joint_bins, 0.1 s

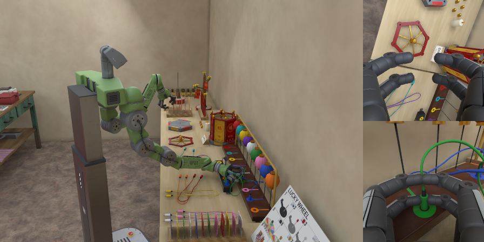R joints 0 14 28 30 64 75 -2, 658 -416 65, 46 -89 -5, -89 -46 0, 0, tips 19 -6 130, 18 4 130, -18 11 129, -18 -10 129. L joints 17 5 74 61 125 140 -75, 596 357 298, 49 16 -86, 87 -11 48, 28, tips 18 22 131, 18 -22 131, -18 -22 131, -18 22 131. Torso joints 642. Base. Camera -512 -1654 1019, 48 80 -34, 86 -52 0

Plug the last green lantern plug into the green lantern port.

128 128 128 128 128 128 128 0 128 118 135 128 142 138 128 140 137 128 116 137 128 128 128 128 128 128 128 58 128 128 128 128 128 128 128 128 128 128 128 128 128 128 128 128
